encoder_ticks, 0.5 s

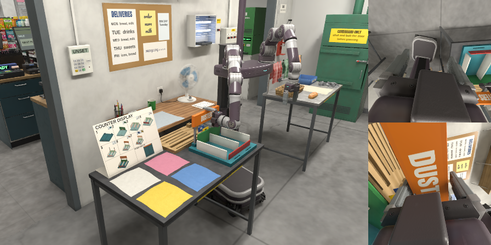R joints 39 107 0 57 124 -100 -102, 154 -499 204, -96 -27 2, 2 1 100, 94. L joints -28 45 21 80 0 33 28, 458 -25 293, 0 0 -100, 0 -100 0, 94. Torso joints 960. Base. Camera 1468 -1558 832, -77 52 -37, 56 83 -1
2492,3269,2052,2702,3461,915,888,94,1727,2565,2290,2960,2048,2425,2369,94,960,0,0,2048

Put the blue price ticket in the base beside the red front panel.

2436,3328,2007,2595,3505,844,822,94,1727,2565,2290,2960,2048,2425,2369,94,960,0,0,2048
